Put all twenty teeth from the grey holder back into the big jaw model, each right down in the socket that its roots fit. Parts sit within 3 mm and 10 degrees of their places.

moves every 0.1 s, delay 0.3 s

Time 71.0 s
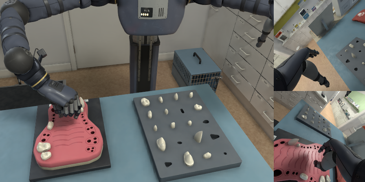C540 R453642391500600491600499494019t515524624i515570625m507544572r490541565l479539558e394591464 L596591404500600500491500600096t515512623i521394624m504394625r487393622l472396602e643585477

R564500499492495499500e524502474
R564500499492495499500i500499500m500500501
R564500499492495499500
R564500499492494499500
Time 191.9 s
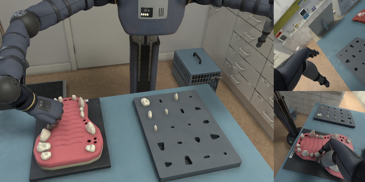C540 R433652399481589541598517509000t516537624i517553625m507543568r490541561l478540555e408595450 L596591404500600500491500600096t515512623i521394624m504394625r487393622l472396602e643586477

R500502500502499492500
R499502500501500495500
hold
hold
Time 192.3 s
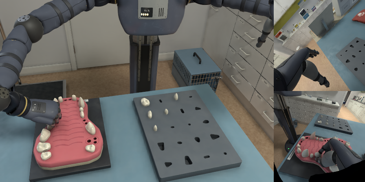C540 R433653399494590544599501512000t516537624i517553625m507543568r490541561l478540555e411598448 L597591404500600500491500600096t515512623i521394624m504394625r487393622l472396602e643586477

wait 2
R501501500499500500500
R500502501
R500503501
R500502500
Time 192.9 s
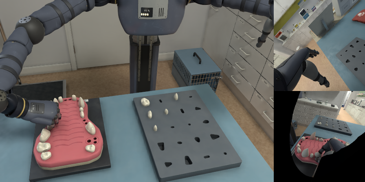C540 R433653399496590544599499512000t516537624i517553625m507543568r490541561l478540555e411599448 L597591404500600500491500600096t515512623i521394624m504394625r487393622l472396602e643586477

R500502500
R500501500
hold
hold
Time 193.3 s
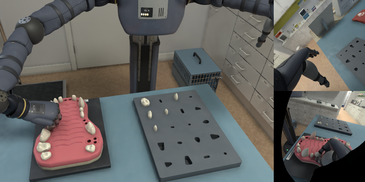C540 R433654399496590544599499512000t516537624i517553625m507543568r490541561l478540555e411599448 L596591404500600500491500600096t515512623i521394624m504394625r487393622l472396602e643586477

Rt500502500i500498500
Rt500499500i500499500
Ri500501500
hold
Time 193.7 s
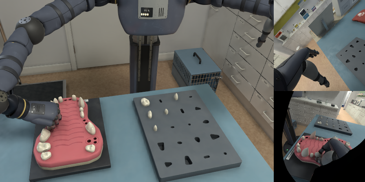C540 R433654399496590544599499512000t516537624i516553625m507543568r490541561l478540555e411599448 L597591404500600500491500600096t515512623i521394624m504394625r487393622l472396602e643586477

Rt500499500
hold
hold
Rt500496500i500503499
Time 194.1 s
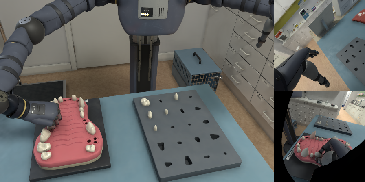C540 R433654399496590544599499512000t516537624i516554625m507544568r490541561l478540555e411599448 L597591404500600500491500600096t515512623i521394624m504394625r487393622l472396602e643586477

Rt500495501i500503500
Rt500495500
hold
Rt499497500
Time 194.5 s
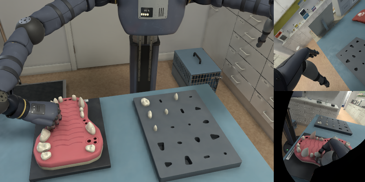C540 R433655399496590544599499512000t517535624i516556625m507544568r490541561l478540555e411599448 L597591404500600500491500600096t515512623i521394624m504394625r487393622l472396602e643586477

hold
hold
Rt499499501
hold
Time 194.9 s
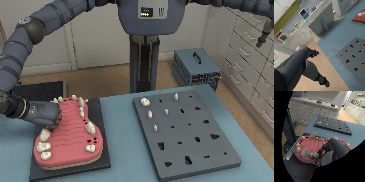C540 R433655399496590544599499512003t517532624i516557625m507544568r490541561l478540555e411599448 L597591404500600500491500600096t515512623i521394624m504394625r487393622l472396602e643586477

hold
Rt499500501
Rt498496501i499505500m500500502r500500502l500500502
Rt498495500r500499503l501499503
Rt497494500m500501503r500498503
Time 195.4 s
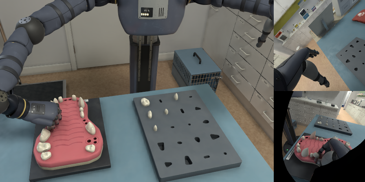C540 R433654399496590544599499512003t516533624i516557625m507544568r490541561l478540555e411599448 L597591404500600500491500600096t515512623i521394624m504394625r487393622l472396602e643586477

Rt497494500m500500502r500499503l501499502
Rm500500502
Rm500500502l500500501
Rm500500502r500500501
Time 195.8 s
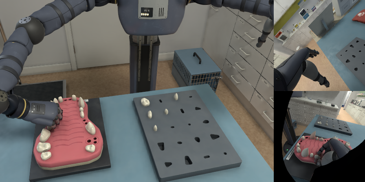C540 R433654399496590544599499512009t515529624i516562625m507544571r490540565l479539559e411599448 L597591404500600500491500600096t515512623i521394624m504394625r487393622l472396602e643586477

hold
Rm499500502
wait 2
R499500500t497487500i499510500
Rt497478499i499516500
R500499500t499481499
R500497500t501496500
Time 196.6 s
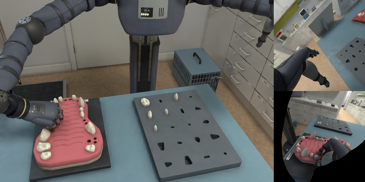C540 R433654399496590544599499512014t514526624i515564625m506544575r490540566l479539559e411599448 L597591404500600500491500600096t515512623i521394624m504394625r487393622l472396602e643586477

R500493500t502504501
R500491500i500501500
R501488500t501503500
R502485501e495490503
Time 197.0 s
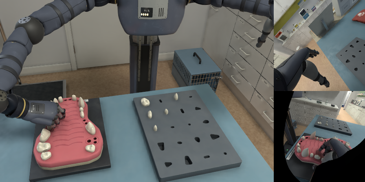C540 R433653399496590544599499512036t514510624i515578625m506544575r490540566l479539559e411599448 L596591404500600500491500600096t515512623i521394624m504394625r487393622l472396602e643586477

R507480503498503500500
R514477507495507500500
R523479512491512501500
R532482516488516501500
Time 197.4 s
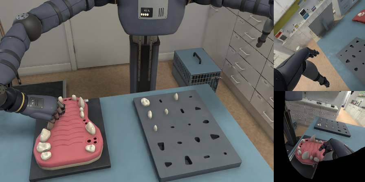C540 R434646399496590543599499510032t515515624i515579626m506544575r490540566l479539559e407595450 L597591404500600500491500600096t515512623i521394624m504394625r487393622l472396602e643586477

R537485518487518500500
R542489519485520502500
R547494521484521504500
R548497522484521504500e486489525
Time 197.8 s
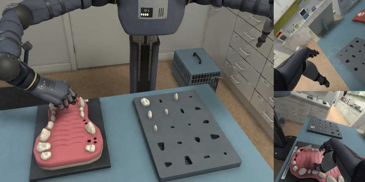C540 R447638405503596527599501489032t515515624i515579626m506544575r490540566l479539559e394591465 L596591404500600500491500600096t515512623i521394624m504394625r487393622l472396602e643586476

R546499521485521505500e493490513
R545499520486520506500e500498500
R545500520487519507500
R545501518488519508500e518515468
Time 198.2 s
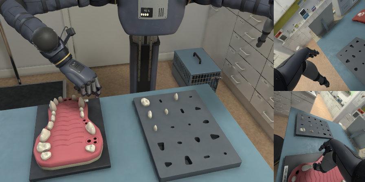C540 R467637414499600503591502458032t515515624i515579626m506544575r490540566l479539559e387587475 L597591404500600500491500600096t515512623i521394624m504394625r487393622l472396602e643586476

R544502517488519509500e532523453
R544505516489520509500
R545508515489520510500
R545512516490520512500e586512434
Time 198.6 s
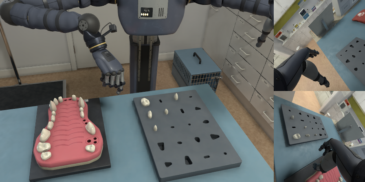C540 R484637421488599488577502436032t515515624i515579626m506544575r490540566l479539559e392590467 L596591404500600500491500600096t515512623i521394624m504394625r487393622l472396602e643586476

R543518516492519513500e596504445
R539523514493517512500e593500462
R528525510495512509500e569498479
R515523506497507506500e542498491
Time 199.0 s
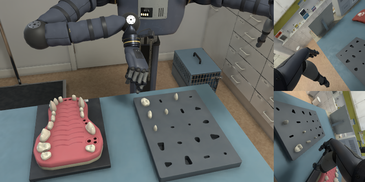C540 R505642430466592480552500415032t515515624i515579626m506544575r490540566l479539559e431599436 L596591404500600500491500600096t515512623i521394624m504394625r487393622l472396602e643586476

R505518503499504503500e521497496
R500512501e508496498
hold
R500501500
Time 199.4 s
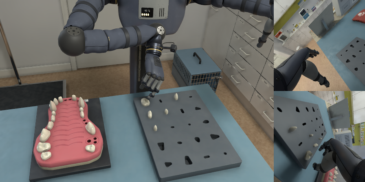C540 R513652433454587480540500408032t515515624i515579626m506544575r490540566l479539559e453599430 L597591404500600500491500600096t515512623i521394624m504394625r487393622l472396602e643585477

hold
R500500500
R500501500t500501500i500498500
R500505500i500499500e501497499
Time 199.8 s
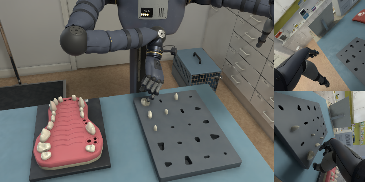C540 R513653433454587480540500408032t515515624i515579626m506544575r490540566l479539559e453598430 L597591404500600500491500600096t515512623i521394624m504394625r487393622l472396602e643586476

R500509499e503495499
R501513499e504494498
R501515500e507493498
R500514500e507493498
R500510500e505496499
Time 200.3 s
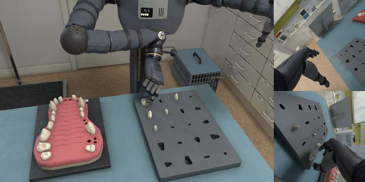C540 R513656433454587480540500408031t515515624i515578626m506544575r490540566l479539559e454596430 L597591404500600500491500600096t515512623i521394624m504394625r487393622l472396602e643586477

R500506500
R500503500500499500500
hold
R499501500
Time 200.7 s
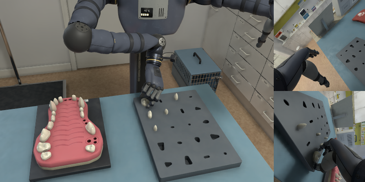C540 R513661432454587480540500408031t515515624i515578626m506544575r490540566l479539559e457595429 L597591404500600500491500600096t515512623i521394624m504394625r487393622l472396602e643586476

hold
Ri501501500
Rt500505500i500495500
R498501501500501500500
hold
Rt501504500i501494500
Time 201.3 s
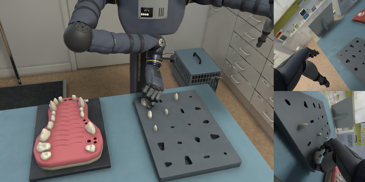C540 R513662432454587479541500409031t515516624i515578625m506544575r490540566l479539559e457595429 L597591404500600500491500600096t515512623i521394624m504394625r487393622l472396602e643586477

Rt501504500
Rt501504500i501494500
Rt501499500i500494500
R499501500i500493500
Rt501503500i501496499
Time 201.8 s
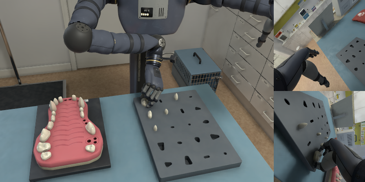C540 R513662433454587480540500408023t514521624i515573626m506544574r490540566l479539559e457595429 L597591404500600500491500600096t515512623i521394624m504394625r487393622l472396602e643586477

Rt501509499i501494498m500500498r500500498l500500499
Rt501510498i501493498m501500497r500500497l501500497
R499499501r500500497
R499497500t501508499m500500497r500500497l501501497
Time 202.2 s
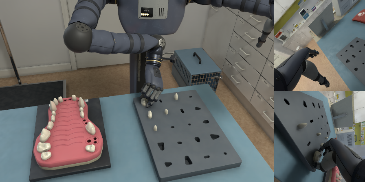C540 R513662432454587480540499408023t515519624i515571626m506544574r490540566l479539559e457595429 L597591404500600500491500600096t515512623i521394624m504394625r487393622l472396602e643586477

R500493500t501506499m500500497r500500497
R500488500t500504499i501495499m500500497l500501498
R500483500t500505499m500500497r500501498
R499479499500499500500e499483499
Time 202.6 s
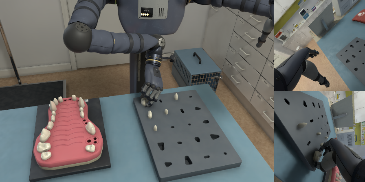C540 R513661433454587480540500408021t515521624i515571625m506544570r490540562l479540556e456594429 L597591404500600500491500600096t515512623i521394624m504394625r487393622l472396602e643586477

R496474496500497501500r500501500e496467498
R490471489500492501500e481460502
R480470478501483500500e450460510
R469472467501476499500e420470523
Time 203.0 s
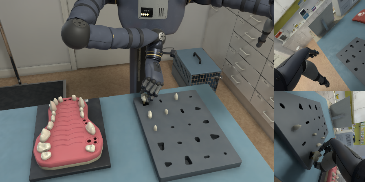C540 R512654432455587480541500409022t515521624i515571625m506544567r490541560l479540554e455590429 L597591404500600500491500600096t515512623i521394624m504394625r487393622l472396602e643586477

R462479460500471499500e409482538
R459487457500468499500t500506499m500500501e413489550
R459494457501467500500t500507499i500494499e427493554
R462497458500468500500t500508499i500493499m500500499r500501499e448494548
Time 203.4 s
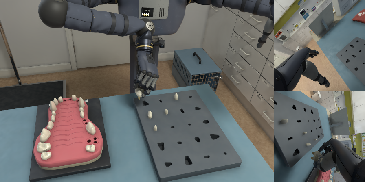C540 R503641420462587468565501424022t515521624i515571625m506544567r490541560l479540554e425572438 L597591404500600500491500600096t515512623i521394624m504394625r487393622l472396602e643585477

R471499467499475499500t501509499m500501498r500501498l500501499e469495533
R479500476500483498500e486493518
R483501481501487499500t500508499i501492499m500500498r500501498l500501499e494489510
R484501482500488500500t500507499l500500499e500486505
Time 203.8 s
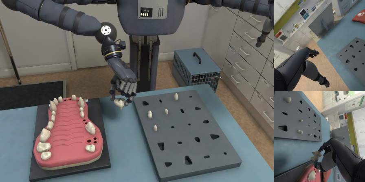C540 R487638401480587454593501463021t515521624i515571625m506544567r490542560l479540554e401569456 L596591404500600500491500600096t515512623i521394624m504394625r487393622l472396602e643586477

R484500482499488500500e500492503
R484500482500488500500t500505499i501494499e496505503
R484501483500488500500i501495499m500500502r500499501l501499501e494518502
R485502483500487500500r500499502e493526502
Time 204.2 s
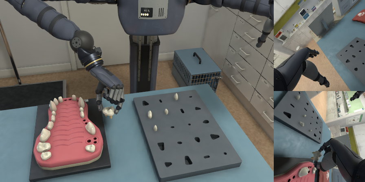C540 R480638392491587451598501483021t515522624i515571626m506544565r490543558l478541553e400564460 L597591404500600500491500600096t515512623i521394624m504394625r487393622l472396602e643586477

R485502483500487500500t500507499i501494499e496528499
R484503483500487500500i500493499e500522496
R485504483499487500500t501508499i501492499m500500499r499501499
R492506490499491500500l500501499
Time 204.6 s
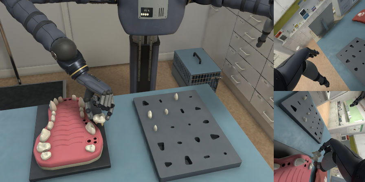C540 R474639385499587451600500499022t515521624i515571626m506544566r490542559l479540553e398571460 L596591404500600500491500600096t515512623i521394624m504394625r487393622l472396602e643586477

R498507497t500506499i501495499
R500505500t500505499m500500501l500500501
Rr500499501
Rm500500502
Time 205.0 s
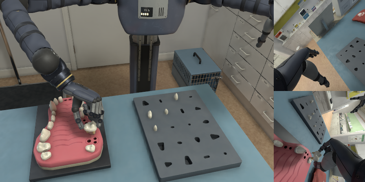C540 R469641379508587451599500516021t515521624i515571626m506544566r490542559l478541553e398580458 L596591404500600500491500600096t515512623i521394624m504394625r487393622l472396602e643585477

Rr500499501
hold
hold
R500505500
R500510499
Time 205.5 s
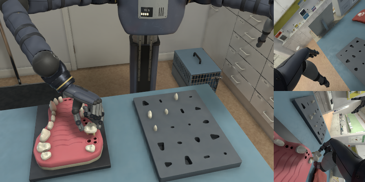C540 R469642379508587451599500516022t514521624i515571626m506544568r490541560l478540554e398580458 L597591404500600500491500600096t515512623i521394624m504394625r487393622l472396602e643585477

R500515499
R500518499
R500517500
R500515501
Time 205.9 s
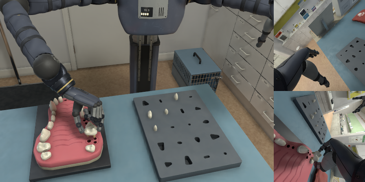C540 R469646378508587451599500516022t514521624i515571626m506544568r490541560l478540554e399582457 L597591404500600500491500600096t515512623i521394624m504394625r487393622l472396602e643585477

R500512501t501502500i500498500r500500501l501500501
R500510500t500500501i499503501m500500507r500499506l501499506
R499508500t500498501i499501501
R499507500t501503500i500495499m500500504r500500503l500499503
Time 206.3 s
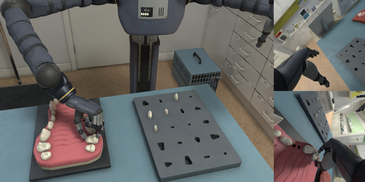C540 R469652378508587451599500516015t515526624i516567625m506544568r490541560l478540554e399585457 L597591404500600500491500600096t515512623i521394624m504394625r487393622l472396602e643585477

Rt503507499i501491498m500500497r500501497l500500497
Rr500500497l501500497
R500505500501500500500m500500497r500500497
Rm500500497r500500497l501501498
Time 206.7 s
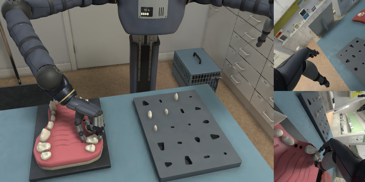C540 R469654378508586450599500516018t513524624i514570625m507544573r490541564l478539558e399586457 L597591404500600500491500600096t515512623i521394624m504394625r487393622l472396602e643585477

Rt502505499i501494499r500500498l500500498
R499504500t501502500i500498500m500500501r500500501l500499500
Rt500499500i500501500l500500502
R499502500t500498500i500502500e501497498
R500501500t500497500i500503500l500500501
R500497499t501496500i500503500
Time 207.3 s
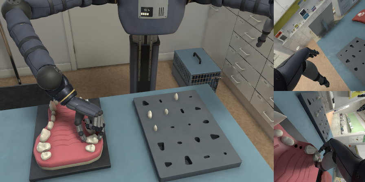C540 R469654378508586450599500516019t513523624i514570626m507544569r490540561l479539556e399586457 L597591404500600500491500600096t515512623i521394624m504394625r487393622l472396602e643585477

R500493500t502491500i500508500m500500502r500500502l500500501
R500489500t502493500i501506500l500500502
R501487502t502497500m500500503r500500502
R508486506503500500500t501500500r500500502
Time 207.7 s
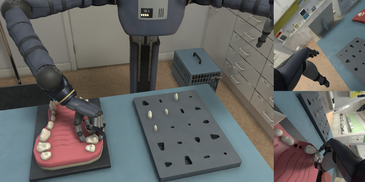C540 R469653378508587451599500516028t513518624i514576626m507544571r490540563l478539557e399584456 L597591404500600500491500600096t515512623i521394624m504394625r487393622l472396602e643586476

R518487512506501501500l501500501
R531490521509502501500e509481491
R542492529513503501500
R548495533515504502500
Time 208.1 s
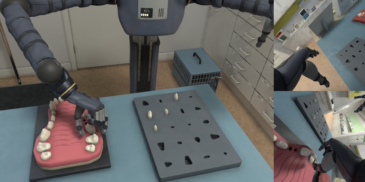C540 R473647381507589455599500516033t515514624i515580626m507544574r490540565l478539559e400581456 L596591404500600500491500600096t515512623i521394624m504394625r487393622l472396602e643586476

R549498535515504502500
R549501535515504501500e528483478
R547503534515504501500e531484478
R543505530514504501500e530491480
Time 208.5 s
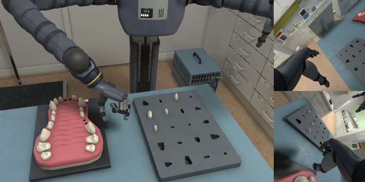C540 R492645396503596474599500510033t515514624i515580626m507544574r490541566l479539560e408572449 L597591404500600500491500600096t515512623i521394624m504394625r487393622l472396602e643586476

R536508526512503500500e527498483
R527510519509502500500
R519512514506501500500
R510511508503501499500
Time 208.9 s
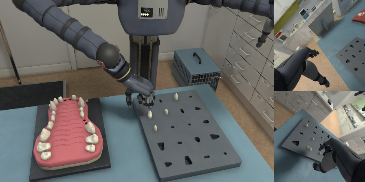C540 R511648411500600494600501505033t515514624i515580626m507544574r490541566l479539560e421567440 L597591404500600500491500600096t515512623i521394624m504394625r487393622l472396602e643586476

R503509502
R500505500
hold
R500500500500500500500
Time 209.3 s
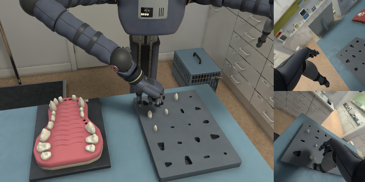C540 R516652415500600500600500503033t515514624i515580626m507544574r490541566l479539560e426570437 L597591404500600500491500600096t515512623i521394624m504394625r487393622l472396602e643586477

hold
R500500500t500504500i500496500
R500504500t500512500i500488500
R500508500t500512500i500488500
R500513500t500503499i500497499
R500517500t501507499i501493498m500500498r500500498l500500498
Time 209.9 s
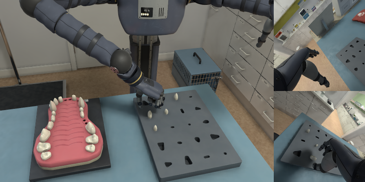C540 R516653415500600500600500503029t515516624i515577626m507544574r490541566l479539560e426570437 L597591404500600500491500600096t515512623i521394624m504394625r487393622l472396602e643585477

R500516500t500498500i500499500m499500501r500499500l500499500e505506497
R500512500t500502500i500495500m499500500r500500499l500500499
R500507500t500503499i500495499m500500497r500500497l500501498
R500503500t500501500i499500500m500500501r500500501l500500501
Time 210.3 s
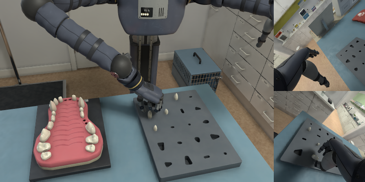C540 R516658415500600500600500503016t515525624i516568625m507544573r490541565l479539559e427573436 L597591404500600500491500600096t515512623i521394624m504394625r487393622l472396602e643586477

Rt500501500i500499500m500500502r500500502l500500501
Rt500504500i500497500m500500499r500501500l501500499
Ri500495499m500500497r500500497
Rt500499501i500504501m500500501r500500501l500500501
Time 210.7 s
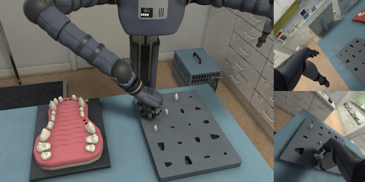C540 R517662415500600500600500503011t515527624i515564624m506543573r490540565l478539559e428575436 L597591404500600500491500600096t515512623i521394624m504394625r487393622l472396602e643586476

Rt500501501i500500501
R500500501t500502501i500499501l500500502
Rt500504500i500497500
Rt499505500i500495500
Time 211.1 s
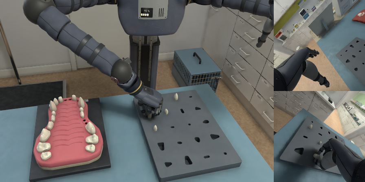C540 R517662415500600500600500503009t515530624i516563625m506543573r490540565l478539559e428575436 L597591404500600500491500600096t515512623i521394624m504394625r487393622l472396602e643586476

R500501500t499505500i500495500
Rt500501500i500499500
R500501500t501505498i501495498m500500499r500500499l500500499
Rt501508497i501493497m500500497r500500497l500500497
